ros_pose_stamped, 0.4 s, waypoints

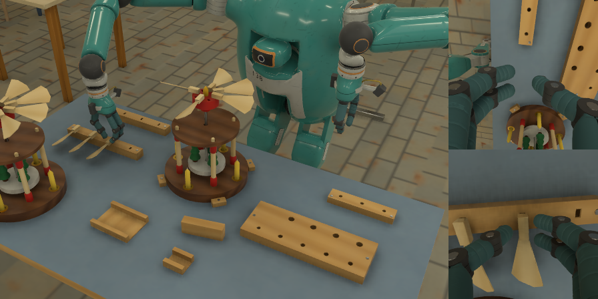R 507 -363 814, -3 7 -100, -5 100 7, 22, tips 0 -20 145, 12 19 146, -12 19 146. L 369 315 1019, -9 -2 -100, 99 10 -9, 18, tips 0 18 145, 12 -17 146, -12 -16 146. Base. Camera 1414 628 1709, -68 -43 -59, -53 85 0
right_pose: {position: {x: 0.5074, y: -0.3629, z: 0.8137}, orientation: {x: 0.024, y: -0.999, z: -0.037, w: 0.016}}
right_gripper: {position: 0.0220}
right_thumb: {thumb_x: 0.0000, thumb_y: -0.0200, thumb_z: 0.1453}
right_index: {index_x: 0.0115, index_y: 0.0190, index_z: 0.1464}
right_middle: {middle_x: -0.0115, middle_y: 0.0192, middle_z: 0.1461}
left_pose: {position: {x: 0.3690, y: 0.3146, z: 1.0190}, orientation: {x: -0.669, y: -0.741, z: 0.036, w: 0.028}}
left_gripper: {position: 0.0177}
left_thumb: {thumb_x: 0.0000, thumb_y: 0.0182, thumb_z: 0.1452}
left_index: {index_x: 0.0115, index_y: -0.0168, index_z: 0.1462}
left_middle: {middle_x: -0.0115, middle_y: -0.0164, middle_z: 0.1463}
base: {forward: 0.0000, left: 0.0000, turn_left: 0.000}

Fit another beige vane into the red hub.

right_pose: {position: {x: 0.5075, y: -0.3631, z: 0.8036}, orientation: {x: 0.024, y: -0.999, z: -0.037, w: 0.015}}
right_gripper: {position: 0.0211}
right_thumb: {thumb_x: 0.0000, thumb_y: -0.0186, thumb_z: 0.1453}
right_index: {index_x: 0.0115, index_y: 0.0171, index_z: 0.1464}
right_middle: {middle_x: -0.0115, middle_y: 0.0177, middle_z: 0.1461}
left_pose: {position: {x: 0.3690, y: 0.3146, z: 1.0192}, orientation: {x: -0.669, y: -0.741, z: 0.036, w: 0.028}}
left_gripper: {position: 0.0175}
left_thumb: {thumb_x: 0.0000, thumb_y: 0.0183, thumb_z: 0.1452}
left_index: {index_x: 0.0115, index_y: -0.0167, index_z: 0.1459}
left_middle: {middle_x: -0.0115, middle_y: -0.0165, middle_z: 0.1462}
